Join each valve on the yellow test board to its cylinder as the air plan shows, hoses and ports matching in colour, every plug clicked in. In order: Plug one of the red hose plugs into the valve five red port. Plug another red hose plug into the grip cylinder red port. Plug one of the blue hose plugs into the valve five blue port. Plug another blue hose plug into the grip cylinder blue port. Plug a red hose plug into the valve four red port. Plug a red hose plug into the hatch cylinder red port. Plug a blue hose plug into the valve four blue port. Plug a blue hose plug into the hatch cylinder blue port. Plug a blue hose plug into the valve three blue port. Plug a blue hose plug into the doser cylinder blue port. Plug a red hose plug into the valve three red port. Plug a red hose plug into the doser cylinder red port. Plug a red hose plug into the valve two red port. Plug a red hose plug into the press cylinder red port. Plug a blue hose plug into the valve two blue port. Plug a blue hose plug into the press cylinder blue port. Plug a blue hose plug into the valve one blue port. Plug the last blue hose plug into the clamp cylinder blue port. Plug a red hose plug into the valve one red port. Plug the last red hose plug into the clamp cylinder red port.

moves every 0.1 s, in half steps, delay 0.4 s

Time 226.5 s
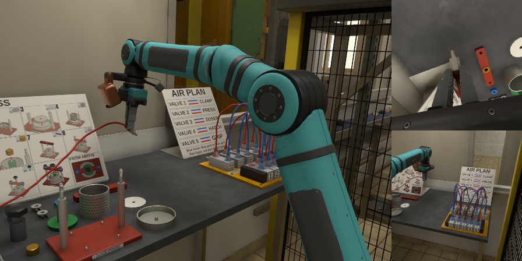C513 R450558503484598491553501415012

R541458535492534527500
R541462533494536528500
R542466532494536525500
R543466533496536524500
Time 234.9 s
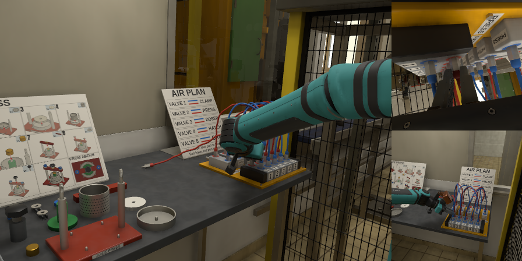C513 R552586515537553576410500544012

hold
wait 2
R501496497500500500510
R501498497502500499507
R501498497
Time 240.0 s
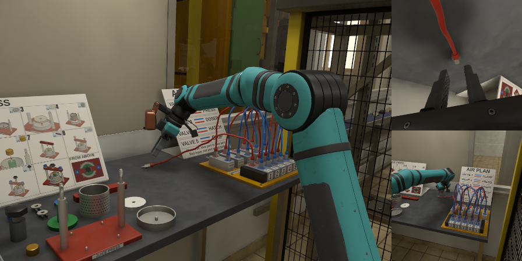C513 R465590527449586491518500402025

R495538495499526510500
R496532496499522510500
R498524496502516508500
R500512496502510504500
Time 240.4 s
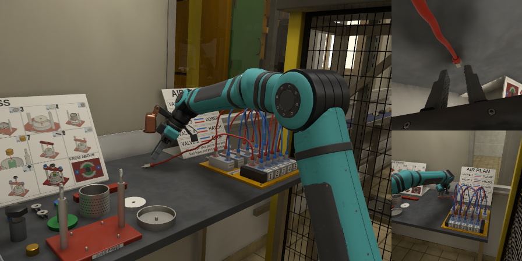C513 R464594527445584496508500400025

hold
hold
hold
R500498498500500500475
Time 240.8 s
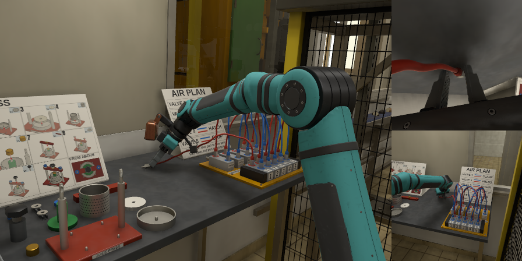C513 R464600527441581502496500400025

hold
hold
R500496498
hold
hold
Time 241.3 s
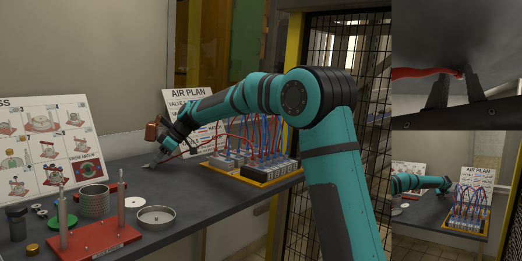C513 R464600527441581503495500400012

R502472498500500496500
R508448500500500490500
R526424503499500482500
R544416508499500476500
R563412515497502470500
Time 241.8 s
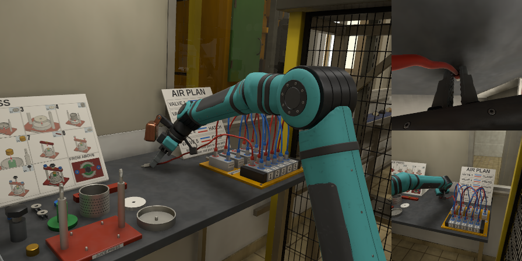C513 R464600527441581502495500400011

R575410519497502466500
R581410522498502464500
R583408522498500462500
R583408522498500462500
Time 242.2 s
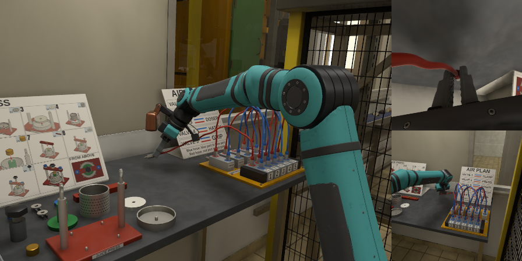C513 R469587528451587502495500400011

R583408522496502460500
R583408522498502460500
R583408523498502460500
R588418530497502460500
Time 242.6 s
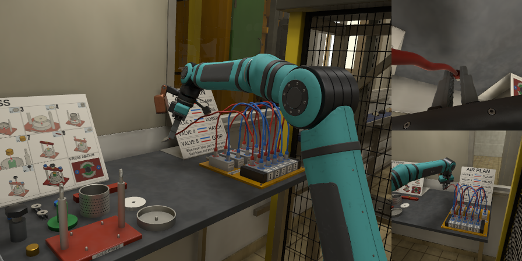C513 R484570533472596501495499400012

R591428540495502460500
R594454555495502458500
R591480565497500456500
R579518564497500456500
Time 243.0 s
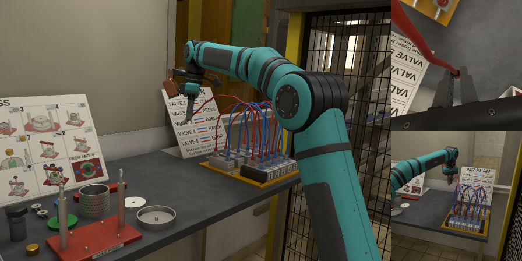C513 R499554537496600499493499400012

R565548555496500456500
R547578538497502458500
R536598525499502460500
R547598510498500460500
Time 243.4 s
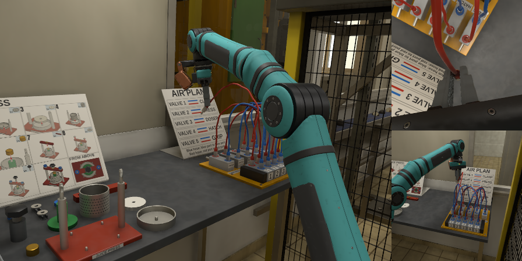C513 R516546548522598497492499400012

R564588502498500460500
R576568494497500466500
R573554491497500472500
R557544490498500482500
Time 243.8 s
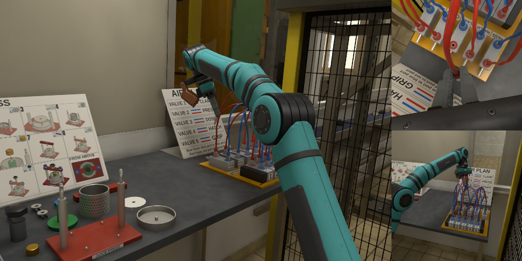C513 R525561555546588495490499401012

R539536492501500490500
R520522496
R508508497
hold
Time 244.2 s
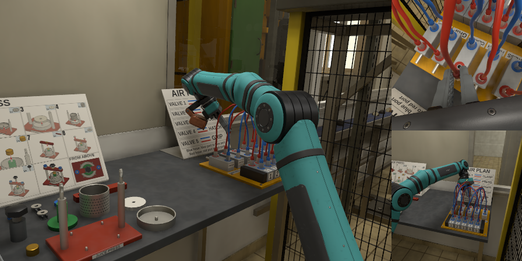C513 R539574555564577493490499401012

hold
R502504496498500500500
R502510496
R500510498
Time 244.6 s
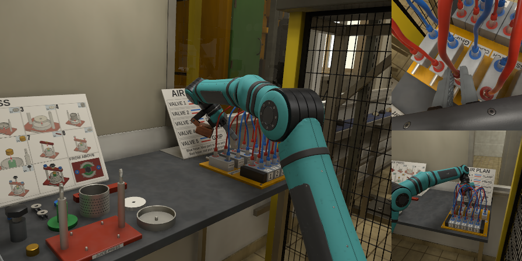C513 R542579555566575493490500401012

R500506498
R500508498
R502514496
hold
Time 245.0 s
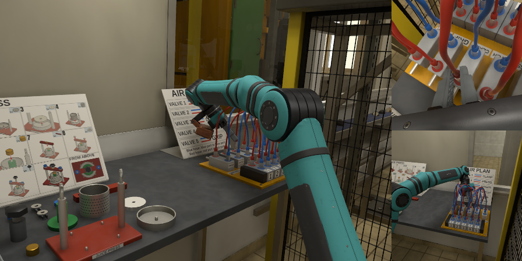C513 R542580554566575492489499401012

R500504498
hold
hold
R500506498500500500500
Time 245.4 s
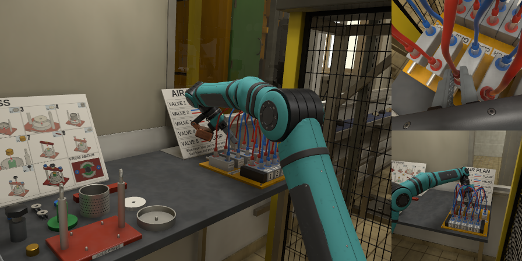C513 R542582554566575493490499401012

R498510498500500498500
R498516498
R500518498
R500522498
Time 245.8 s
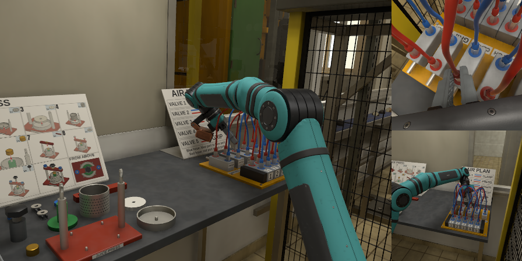C513 R542583554566574492489499401012

R500524498498500502500
R500522498
R502514498
R502502498
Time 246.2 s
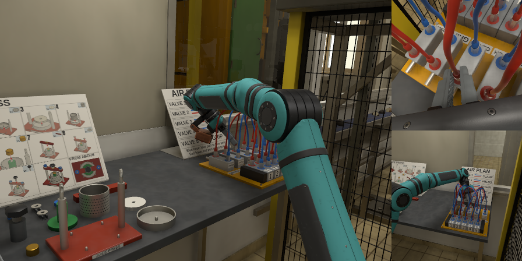C513 R542584554568573492490499401012

R502492498
R502490498
hold
hold
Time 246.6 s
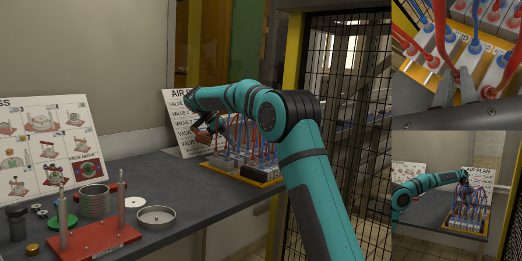C513 R542585555568573492490498401012

R500496496500500500500
hold
hold
hold
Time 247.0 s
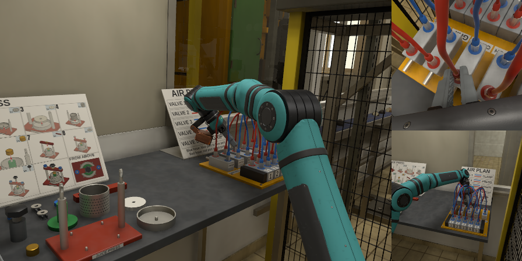C513 R542585555567574491489498401012

R500496498500500500500
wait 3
R500496498500500500510
R500496498500500500507
hold
hold
R498492496
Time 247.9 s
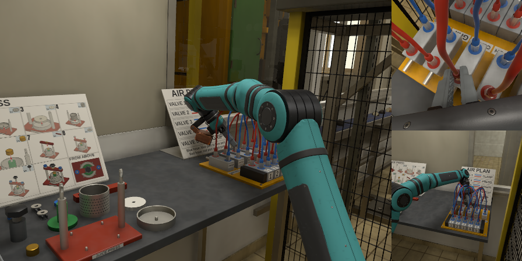C513 R542585555567574491489498401021

R482474498502500500500
R464456500502500502500
R450440503503500512500
R450436503503500524500
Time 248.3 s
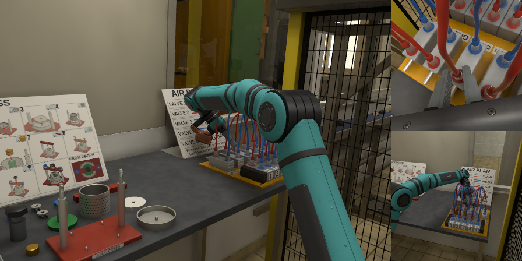C513 R542585555567574491489498401019

R458440502504500534500
R466448498506500540500
R467452495506500542500
R460454486506500540500
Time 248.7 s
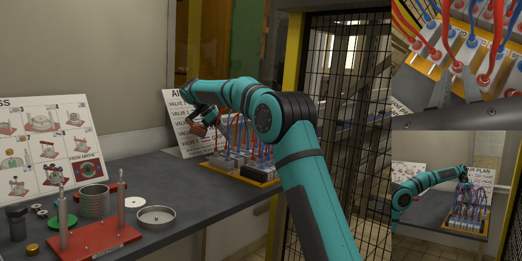C513 R534576556562578492490499401019

R442460466503500532500
R422468441502500524500
R412474424
R412480418501500506540
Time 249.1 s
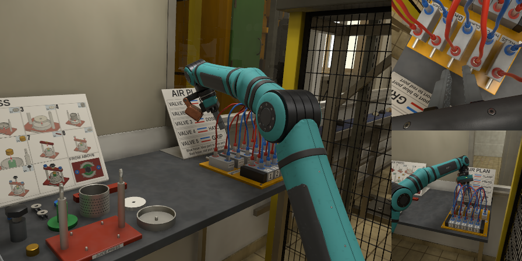C513 R527567555540592495490499400019

R414486418500500502540
R416486422500500502540
R425488427500500500539
R434488436
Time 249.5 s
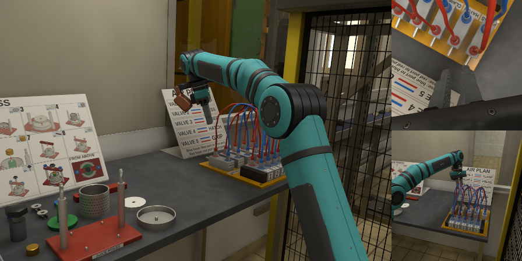C513 R512563543530595496490499400029

R447490449
R460492462
R478494476
hold
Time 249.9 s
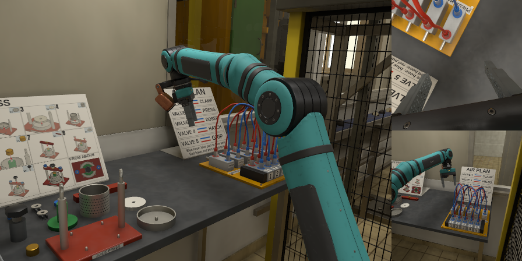C513 R497561530531595497490500400090

R500496496500500502500
hold
hold
hold
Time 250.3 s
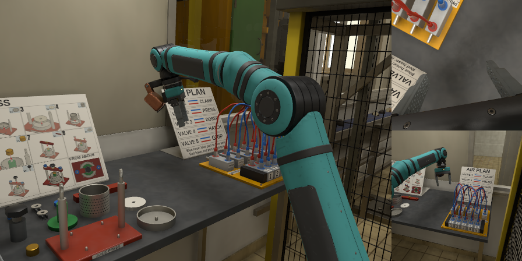C513 R492560525531595496490499400090

hold
hold
hold
hold
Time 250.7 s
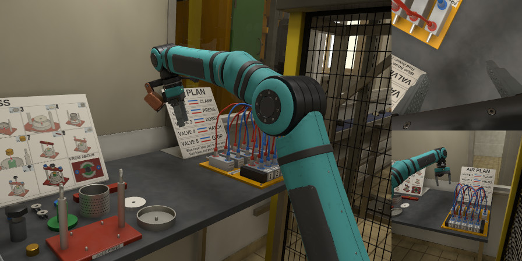C513 R492560525530595496490499400090

hold
hold
hold
hold
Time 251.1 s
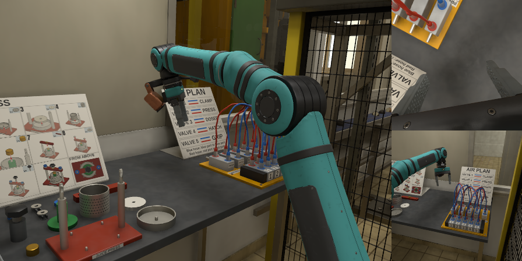C513 R492560525530595496490499400090

hold
hold
hold
hold
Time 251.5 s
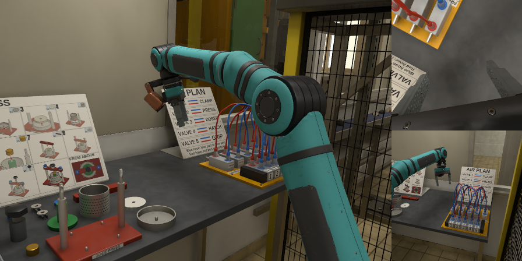C513 R492560525530595497490499400090

done
